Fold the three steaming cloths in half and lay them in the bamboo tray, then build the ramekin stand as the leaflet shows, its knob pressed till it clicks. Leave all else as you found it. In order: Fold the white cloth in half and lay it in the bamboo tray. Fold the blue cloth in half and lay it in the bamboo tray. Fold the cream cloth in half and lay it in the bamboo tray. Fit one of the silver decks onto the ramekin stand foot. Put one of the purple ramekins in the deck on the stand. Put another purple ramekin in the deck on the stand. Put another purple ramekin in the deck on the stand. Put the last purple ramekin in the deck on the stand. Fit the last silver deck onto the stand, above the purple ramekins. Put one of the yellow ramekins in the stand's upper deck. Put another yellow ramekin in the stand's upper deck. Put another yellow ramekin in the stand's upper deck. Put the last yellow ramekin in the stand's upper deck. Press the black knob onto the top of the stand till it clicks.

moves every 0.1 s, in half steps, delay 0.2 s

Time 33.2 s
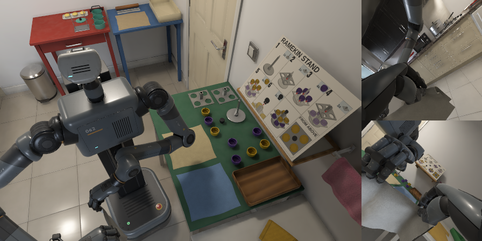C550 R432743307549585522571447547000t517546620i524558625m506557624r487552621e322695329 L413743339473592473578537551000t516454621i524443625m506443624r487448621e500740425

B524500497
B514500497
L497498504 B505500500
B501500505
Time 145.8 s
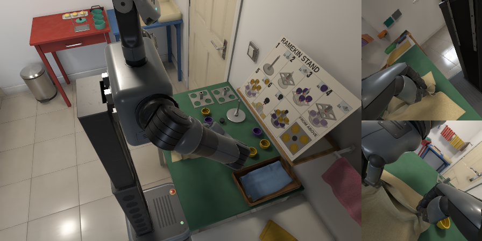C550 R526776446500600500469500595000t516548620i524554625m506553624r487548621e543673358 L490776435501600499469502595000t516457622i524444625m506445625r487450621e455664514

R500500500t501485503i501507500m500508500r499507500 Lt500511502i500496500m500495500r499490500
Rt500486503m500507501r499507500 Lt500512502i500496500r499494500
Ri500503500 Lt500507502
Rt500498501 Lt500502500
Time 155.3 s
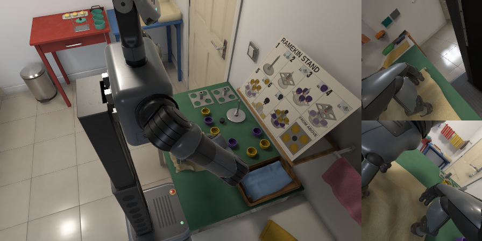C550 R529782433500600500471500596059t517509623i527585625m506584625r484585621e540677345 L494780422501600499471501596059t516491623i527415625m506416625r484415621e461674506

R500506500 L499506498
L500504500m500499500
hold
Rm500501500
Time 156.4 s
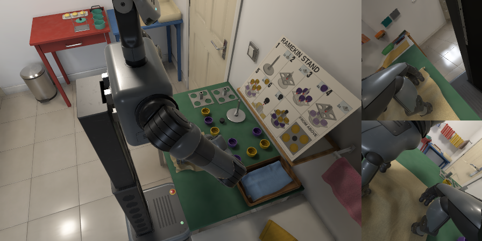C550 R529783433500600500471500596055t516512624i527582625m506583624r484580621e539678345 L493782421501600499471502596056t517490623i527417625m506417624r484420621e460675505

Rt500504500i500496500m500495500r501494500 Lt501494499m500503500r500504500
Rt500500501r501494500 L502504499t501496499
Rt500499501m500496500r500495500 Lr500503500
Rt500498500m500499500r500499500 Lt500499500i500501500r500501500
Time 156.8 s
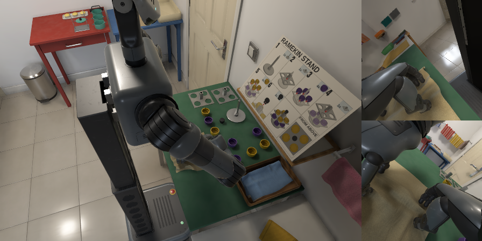C550 R529783433500600500471500596039t517522623i526577625m506578625r485575621e538679345 L493782422501600499471501596046t517483623i526422625m506421624r485424621e461675505

Rt500494500i500501500m500502500r500504500 Lt500502500i500499500m500499500r500497500
Rt500491500i500504500m500504500r499508500 Lt500504500i500497500m500498500r499494500
Rt500491501m500504500r499508500 Lt500505500m500497500r499494500
Rt499491500i500505500m500504500 Lt500505501i500496501
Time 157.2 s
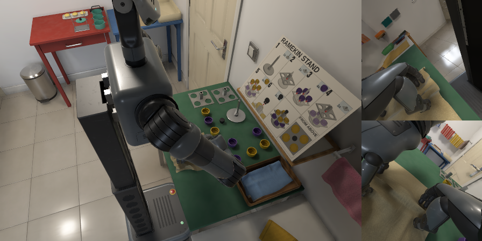C550 R529783433500600500471500596039t517521623i526577625m506577624r485574621e539678346 L493782421501600498471502596044t517483623i526423624m506422624r485424621e461675505

Rt499492500m500503500 Lt500505501m500498501
Rt499491500i500504500 Lt500505501i500496500
Rt500495500i500502500m500499500r500498500 Lt500503501i500498500m500502501r500501500
Ri500501500 Lm500502500
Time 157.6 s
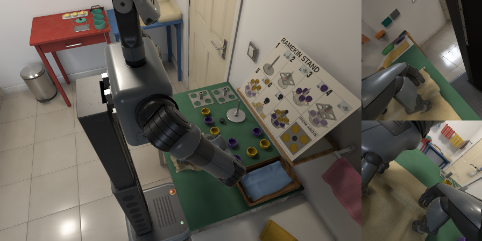C550 R529783433500600500471500596050t517514623i527580625m506581624r484581621e539678346 L493782421501600498471502596049t517485623i526421625m506419625r484419621e461675505

Rt500505500i500498500m500499500r500495500 Li500501500
Rt501512500i500494500m500498500 Lt500497500i500502500r500505500
Rt501518498i499491499m500496499 Lt500492499i500504500m500502500
Rt501518498i499491499m500496499r500498500 Lt500490498i500505499m500503499r500505500
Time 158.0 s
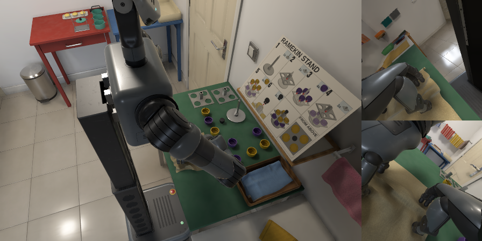C550 R529783433500600500471500596051t516513623i527580625m506581624r485577621e539678345 L494782421501600499471502596049t517486624i527420625m506421625r484420621e461675505

Rt501512498m500496499r500496500 Lt500492499r500503500
Rt500504500m500496501r500495500 Li500503500m500504500r500503500
Rt500498501m500497501r500495500 Lt500499500r500503500
Rt500496501i500498500r500496500
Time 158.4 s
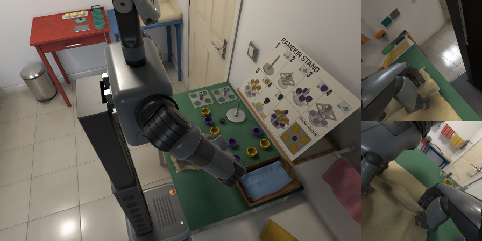C550 R529783433500600500471500596029t517529622i526573624m506576623r485574621e539678346 L493782421501600499471501596040t517479623i526424624m506423624r485426621e461675505

Rr500497500 Lr500502500
Rt500495501i500501501m500499500r500501500 Lt500501500i500499500r500499500
Rt499492501i500504501m500501500r499506500 Lt500502500m500499500r500496500
Rt499490501i501506500m500502500r499508500 Lt500504500i500498500r499494500
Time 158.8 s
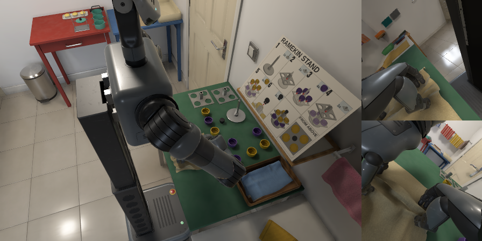C550 R529783433500600500471500596030t517527623i526571624m506575624r485569621e538679345 L494782421501600498471502596039t517480623i526425625m506424625r485429621e461675505

Rt499490501i501506500
Rt500490500i501506500m500502500 Lt500504501i500498500m500499500
Lt500504501
Rt500491500 Lt500504501i500497500
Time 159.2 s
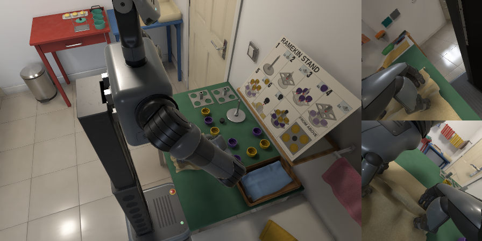C550 R529783433500600500471500596038t517522623i526576624m506576624r485576621e539678345 L494782421501600498471502596041t517481623i526425624m506424624r485423621e461675505

Rt500493501i500502501 Lt500505500i500499500
hold
Rr500499500 Lt500503500r500501500
Rt500501500i500499500r500496500 Lt500498500i500501500m500501500r500505500
Rt501513499i500494499m500497500r500495500 Lt501490499i500505500m500503500
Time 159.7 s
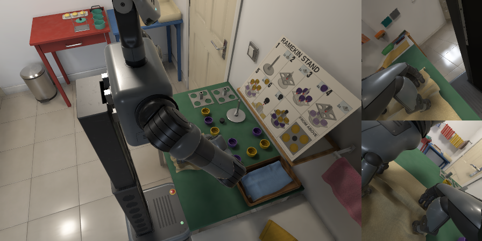C550 R529783433500600500471500596046t517515623i526577625m506577624r485577621e539678345 L494782421501600499471501596043t517482623i526423624m506423624r485423621e461675505

Rt501523496i499488498m500494499 Lt501482497i499509499m500505499
Rt502528494i499485497m500492498r500497500 Lt501480496i499511498m500506499r500502500
Rt502528492i499486497m500491498r500496500 Lt501481495i499513498m500507499r500504500
Rt501511497m500493499r501494500 Lt501492499i499508499r500505500
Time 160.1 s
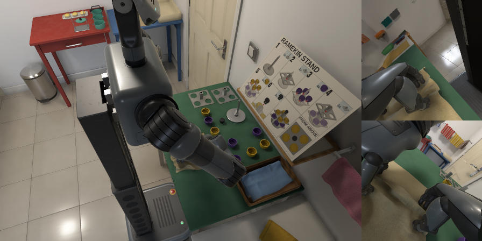C550 R529783433500600500471500596037t517520623i526572624m506575624r485572621e539678345 L493782421501600499471502596033t517475623i526425625m506426624r485427621e461675505

Rt500498502i500497501m500496501r501493500 Lt500501501i500503500m500504500r501506500
Rt499491504i500501501r501494500 Lt499506503r500505500
Rt499491503i500503501m500500501r500497500 Lt499507502i500499500r500503500
Rt499489503i501507502m500503501r500503500 Lt499509502i500496501m500499501r500498500
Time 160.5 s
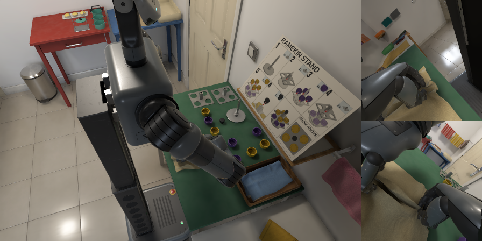C550 R529783433500600500471500596003t519543618i525560622m506566623r486566621e538679345 L494782421501600498471502596010t518460620i525436623m506432623r486432621e461675505

Rt499487503i501509502m500505501r499507500 Lt499512502i501494502m500497501r499494500
Rt499488502i501509501m500505501r499507500 Lt500511502i501494502
Rt499489502i501509501m500505501 Lt500511502i501494501m500497501
Rt499490501i501507501m500504501r500502500 Lt500509501i501494501m500497501
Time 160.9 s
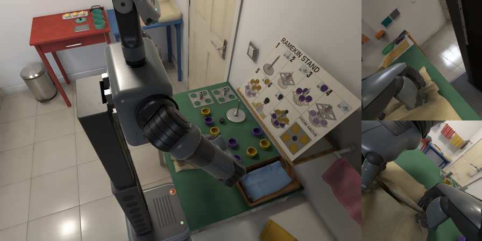C550 R529783433500600500471500596018t517531622i525564624m506567624r486567621e539678345 L494782421501600499471502596020t517469622i525434624m506432624r486432621e461675505

Rt500491501 Lt500509501i501494501
Rt500491501i500503501 Lt500509501i500495501
Rt500498501i500499500m500499500r500498500 Lt500503500i500498500m500499500r500503500
Rt500506499i500497499r500495500 Lt500495500i500502500m500502500r501506500
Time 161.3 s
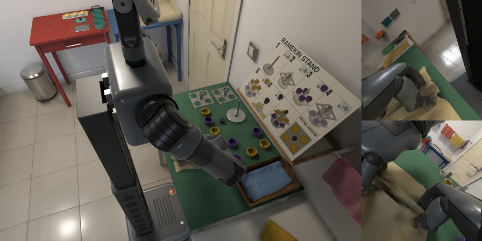C550 R529783433500600500471500596032t517523623i526571625m506571625r485571621e539678346 L494782421501600499471502596029t517476623i526430624m506429625r485429621e461675505

Rt501514498i499493499m500496499 Lt500489498i500505499m500503499
Rt502520495i499491498m500494498 Lt501483496i499509498m500505498
Rr500498500 Lt501484496i499509498m500505499
Rt502516495i499492498m500494499r500497500 Lt501487496i499510497m500504499r500501500
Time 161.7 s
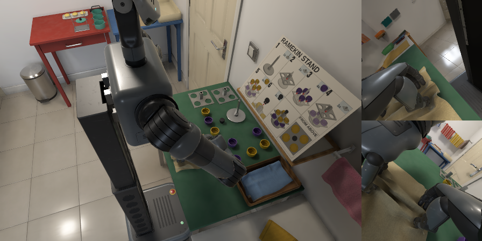C550 R529783433500600500471500596029t517525623i525569624m506571625r486567621e539678346 L494782421501600499471501596028t517475623i526430625m506430624r486434621e461675505

Rt500506499i500495499r500497500 Lt501494499i499507499m500503500r500502500
Rt499499501i500497500m500498500r500497500 Lt500500501i500503500r500503500
Rt499494503i500500501m500499501r500497500 Lt500505502i500499501r500504500
Rt499494503i500501501m500500501 Lt499505502m500502501r500504500
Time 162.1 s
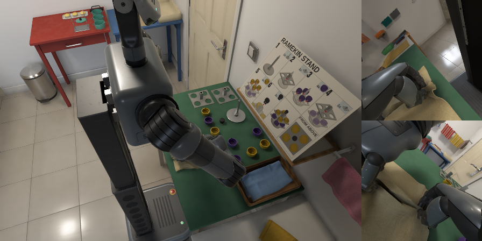C550 R529783433500600500471500596001t519545618i525560622m506563623r486564621e538679345 L494782422501600499471502596003t518457619i525440622m506435623r486436621e461675505

Rt499491503i500503501m500501501r500501500 L500502500t499505502i500498501m500501501
Rt499489503i500505502m500502501r500504500 Lt499505502
Rt499490502m500502501 Li500498501r500502499
Rt499490502i500505501m500503501 Lt500504501
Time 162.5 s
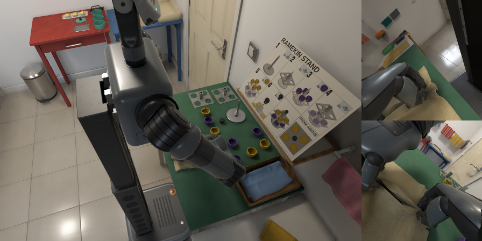C550 R529783433500600500471500596007t518538622i525561623m506563624r486562621e538679345 L494782421501600499471502596008t518462621i525440623m506437624r486440621e461675505

Rt499491502i500505501
Ri500505501 Lt500504501i500498501r500501500
Rt500492501i500504501
Li500497501
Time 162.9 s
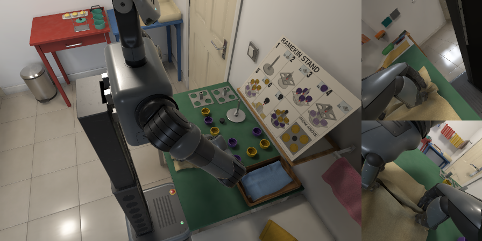C550 R529783433500600500471500596017t517531623i525564624m506565625r486565621e539678345 L494782421501600499471502596010t517464622i525439623m506437624r486441621e461675505

Rt500497501i500499500m500497500r500498500 Li500498501
Rt500505499i500497499m500498499r501494500 Lt500499500i500499500m500501500
Rt501514497i499492498m500496499 Li500500501
Rt502522493i499488496m500495498
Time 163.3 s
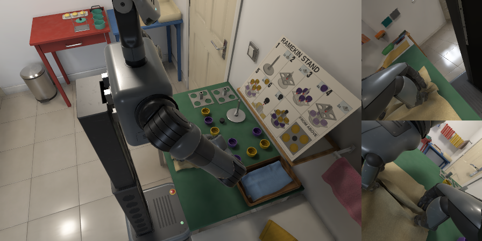C550 R529783433500600500471500596021t517528624i525565625m506566625r486565621e539678346 L494782421501600499471502596010t517465622i525440624m506437624r486442621e461675505

Rt502519494
Rt501508497i500495499r500498500 Li500499500r500501500
Lm500501500
Rt501510496i499493498m500496499r500498500 Lt500494499i500503499m500503500r500501500
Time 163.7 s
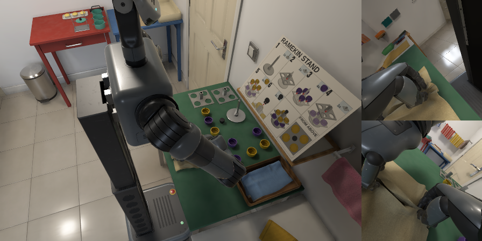C550 R529783433500600500471500596000t518543620i525558623m506561623r486560621e539679346 L494782421501600498471502596009t517464622i525441624m506438624r486442621e461675505

Rr500498500 Lt501488496i499507498m500504499
Rt501508497 Lt501485495i499508497m500505498r500501500
Rt501510496i499492497m500497499 Lt502487495i499509497m500505498r500502500
Rt502518492i499488495m500494498r500499500 Lt503481491i499513495m500507497
